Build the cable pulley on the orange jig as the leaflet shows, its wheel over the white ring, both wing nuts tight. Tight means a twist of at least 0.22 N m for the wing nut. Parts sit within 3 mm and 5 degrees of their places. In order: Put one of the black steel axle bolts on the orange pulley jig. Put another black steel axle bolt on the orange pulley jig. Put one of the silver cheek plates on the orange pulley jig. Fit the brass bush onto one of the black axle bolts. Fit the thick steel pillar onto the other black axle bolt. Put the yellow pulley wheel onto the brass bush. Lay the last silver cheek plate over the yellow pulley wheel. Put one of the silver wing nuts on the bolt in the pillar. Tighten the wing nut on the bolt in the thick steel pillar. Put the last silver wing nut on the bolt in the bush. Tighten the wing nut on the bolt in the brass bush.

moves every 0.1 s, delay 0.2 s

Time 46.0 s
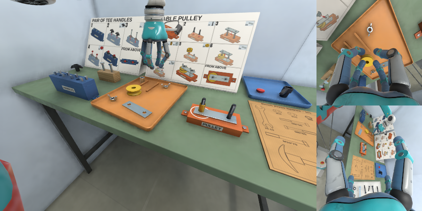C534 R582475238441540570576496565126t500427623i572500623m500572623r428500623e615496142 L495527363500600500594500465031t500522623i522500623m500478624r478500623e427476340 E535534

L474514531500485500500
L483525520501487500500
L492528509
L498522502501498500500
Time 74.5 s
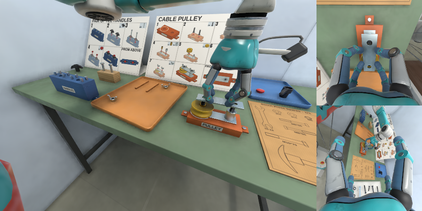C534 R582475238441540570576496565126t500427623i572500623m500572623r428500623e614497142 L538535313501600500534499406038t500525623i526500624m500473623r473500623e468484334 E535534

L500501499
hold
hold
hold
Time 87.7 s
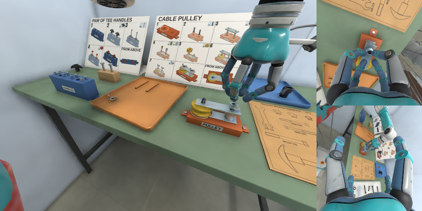C534 R582475238441540570576496565126t500427623i572500623m500572623r428500623e615497142 L546530310500600500561500421020t500517623i517500623m500483623r483500623e476478331 E535534

L500499499500444499500
L500498499501444500500
L499498499501445500500
L499499499501445500500
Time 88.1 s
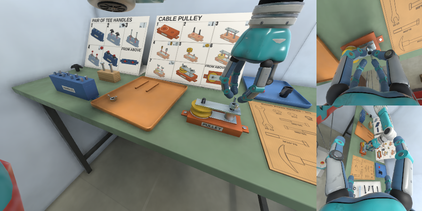C534 R582475238441540570576496565126t500427623i572500623m500572623r428500623e615497142 L546530310500600500600500502020t500517623i517500623m500483623r483500623e476480331 E535534

L499499500500444500500e500510498
L500499500500444499500
L500499499501444500500
L500499499501444500500
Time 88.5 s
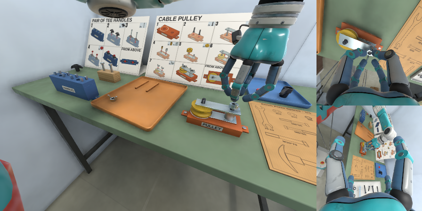C534 R582475238441540570576496565126t500427623i572500623m500572623r428500623e615497142 L546530310500600500566500575020t500517623i517500623m500483623r483500623e476482330 E535534

L500498499500445500500
L499500499500449500500
L499509499501467500500
L500516498501491500500
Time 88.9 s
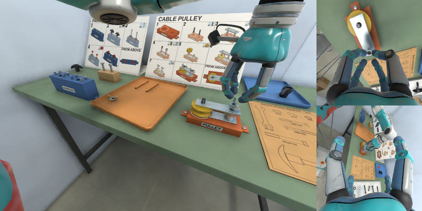C534 R582475238441540570576496565126t500427623i572500623m500572623r428500623e615497142 L546530310500600500491500600020t500517623i517500623m500483623r483500623e476485329 E535534

L500512499500521500500
L500504500499544500500
L500499500499555500500
L499498499500557500500
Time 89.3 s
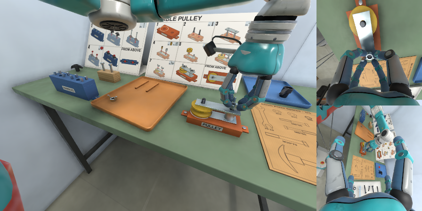C534 R582475238441540570576497565126t500427623i572500623m500572623r428500623e615497142 L546536310500600500494500600020t500517623i517500623m500483623r483500623e476488329 E535534

L499498500500556500500
L500499500500556500500m500500501
L500498500499556500500
L499498499499556500500
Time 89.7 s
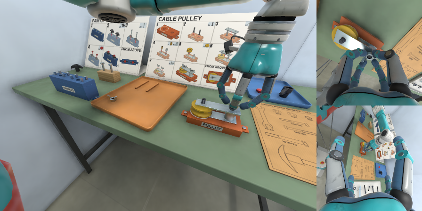C534 R582475238441540570576496565126t500427623i572500623m500572623r428500623e615497142 L546536310500600500570500572021t500517623i517500623m500483623r483500623e476485330 E535534

L499499499500556500500
L500499499500557500500e501498500
L500499500500557500500
L500499500499556500500m500500499
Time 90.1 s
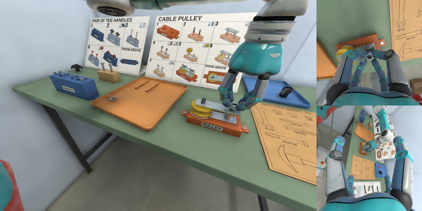C534 R582475238441540570576496565126t500427623i572500623m500572623r428500623e615497142 L546536310500600500600500496021t500518623i517500623m500483624r483500623e476482330 E535534

L499498500499556500500
L499498499500556500500
L500499499500557500500t500499500
L500499499500557500500
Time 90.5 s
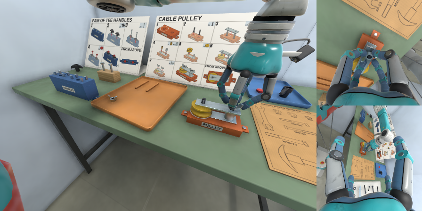C534 R582475238441540570576496565126t500427623i572500623m500572623r428500623e615497142 L546536310500600500572500430021t500518623i517500623m500483623r483500623e476480331 E535534

L499498500500556500500m500501500
L499498500500556500500
L499498500499556501500
L500498500500556501500
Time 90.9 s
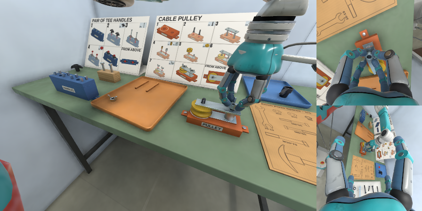C534 R582475238441540570576496565126t500427623i572500623m500572623r428500623e615497142 L546536310500600500486500401022t500517623i517500623m500482623r483500623e476478331 E535534

L500499500500557500500
L499499499499557500500m500502499
L499498499499556500500
L500497500500552500500
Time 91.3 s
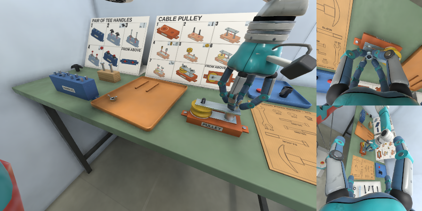C534 R582475238441540570576496565126t500427623i572500623m500572623r428500623e615497142 L546536310500600500417500445022t500517623i517500623m500482623r483500623e477476331 E535534

L500489500500533500500
L499482499500512500500m500502500
L499485499
Lm500500501
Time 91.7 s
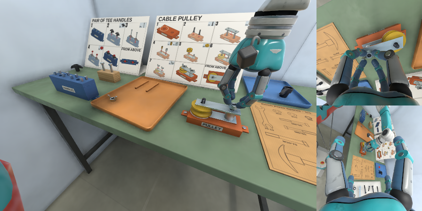C534 R582475238441540570576496565126t500427623i572500623m500572623r428500623e615497142 L546533310500600500400500501021t500517623i517500623m500483623r483500623e477474331 E535534

Lm500499500
hold
L500499500500496500500
L500499500501477500500
L500499499501457500500e501506499
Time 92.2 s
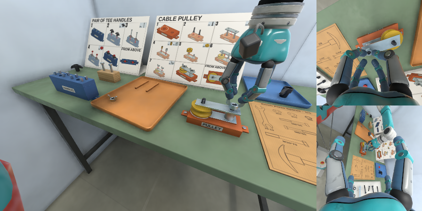C534 R582475238441540570576496565126t500427623i572500623m500572623r428500623e615497142 L546531310500600500400500502020t500517623i517500623m500483623r483500623e476472331 E535534

L499499499500447500500
L499499499500445500500
L500499500501444500500
L500499499501444500500
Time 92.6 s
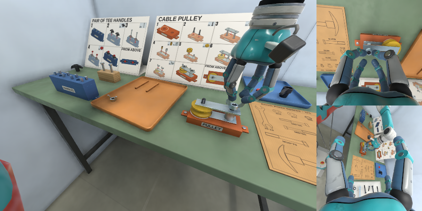C534 R582475238441540570576496565126t500427623i572500623m500572623r428500623e615497142 L546531310500600500413500451020t500517623i517500623m500483623r483500623e477474331 E535534

L499499499500444499500
L499498499500445499500
L500498500501445500500
L500499500501444500500
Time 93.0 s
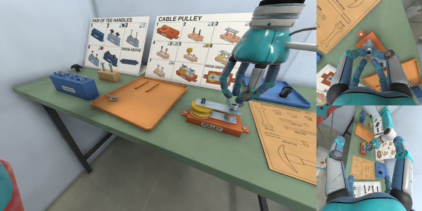C534 R582475238441540570576496565126t500427623i572500623m500572623r428500623e615497142 L546531309500600500478500402020t500517623i517500623m500483623r483500623e477475331 E535534

L500499499500444499500
L499499499500444499500
L499499499500444500500
L500499499501445500500
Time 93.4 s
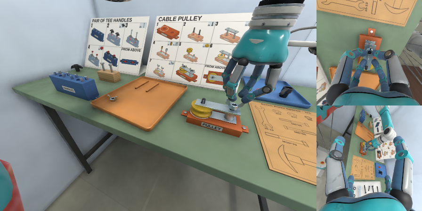C534 R582475238441540570576496565126t500427623i572500623m500572623r428500623e615497142 L546531310500600500557500418020t500517623i517500623m500483623r483500623e476476331 E535534

L500498500501445500500
L500498500501444500500
L499499500500444500500
L500499499500444499500
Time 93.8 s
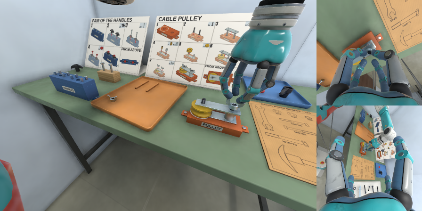C534 R582475238441540570576496565126t500427623i572500623m500572623r428500623e615497142 L546531310500600500599500486020t500517623i517500623m500483623r483500623e477477331 E535534

L499498499501444500500
L499499499501445500500
L500499500500445500500
L500499500500444500500
